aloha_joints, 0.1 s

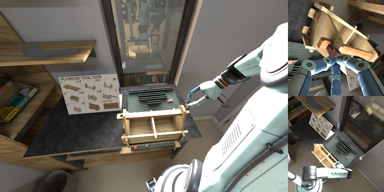R joints 54 4 116 31 80 -140, 274 -175 284, 16 53 -83, 23 80 56, 3, tips 0 -9 147, 8 5 147, -9 6 147. Torso joints 302. Base. Camera 45 181 696, 65 -25 -72, -37 -93 0
[0.935, 0.078, 2.026, 0.546, 1.403, -2.448, 0.02, 0.000, -0.009, 0.147, 0.008, 0.005, 0.147, -0.009, 0.006, 0.147, 0.302, 0.000, 0.000, 0.000]

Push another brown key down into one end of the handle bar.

[0.936, 0.079, 2.027, 0.546, 1.402, -2.449, 0.00, 0.000, -0.005, 0.147, 0.003, 0.002, 0.147, -0.005, 0.003, 0.147, 0.302, 0.000, 0.000, 0.000]
